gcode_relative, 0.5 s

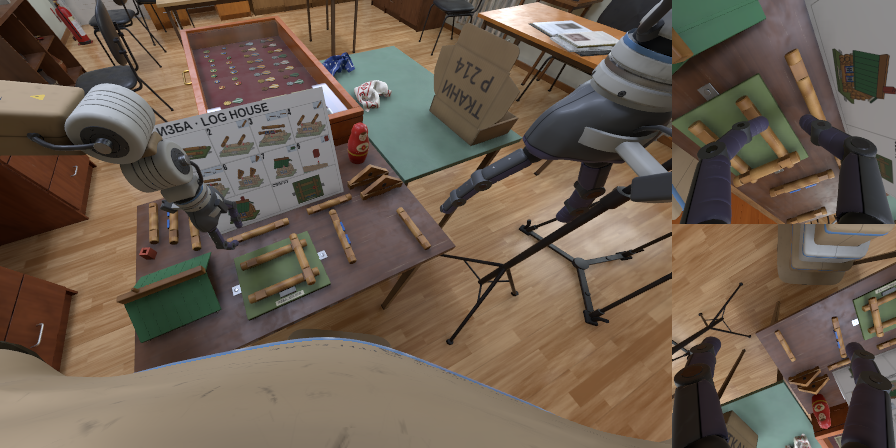R 284 -199 340, 0 0 -100, 0 100 0, 126, tips 0 -74 146, 0 74 147. L 350 272 100, 10 -10 -99, 99 9 10, 31, tips 0 24 146, 0 -24 147. Base. Head 5 57. Camera 89 7 578, 54 5 -84, 9 -100 0

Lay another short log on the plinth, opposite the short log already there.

T1 G91 G1 X-0.1 Y0.7 Z0.1
T2 G91 G1 X20.9 Y132.3 Z-2.7 A0.4 B4.4 C45.8 S32.1
